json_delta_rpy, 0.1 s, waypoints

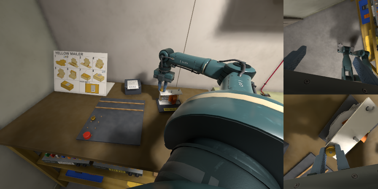R 377 -575 112, 0 0 -100, -99 -13 0, 22. L 402 422 359, 0 0 -100, 0 -100 0, 110. Base. Head -48 37. Camera 87 -63 500, 53 -59 -60, -74 -67 0

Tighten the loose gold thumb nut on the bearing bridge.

{"right": {"position": {"x": 0.7, "y": -0.7, "z": -12.0}, "rotation": {"roll": -0.1, "pitch": -0.1, "yaw": 0.2}, "grip": 0.12}, "left": {"position": {"x": 0.6, "y": -1.0, "z": -0.3}, "rotation": {"roll": 0.1, "pitch": 0.1, "yaw": 0.0}}, "base": {"forward": -0.1, "left": 0.0, "turn_left": 0.0}, "head": {"pan": 0.4, "tilt": 0.0}}
